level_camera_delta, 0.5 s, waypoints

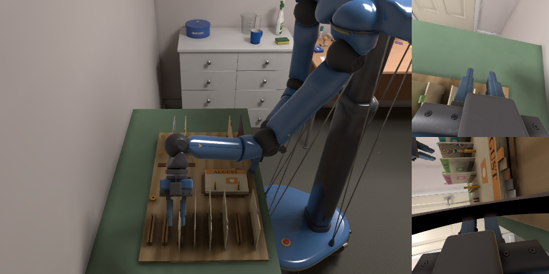R 188 910 945, -39 27 -88, -6 95 32, 18. L -85 783 594, 1 71 -71, -100 0 -1, 26. Base. Camera 973, 0 62 79, 100 0 0

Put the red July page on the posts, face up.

R520420520536454527512 L501500501 B500500500
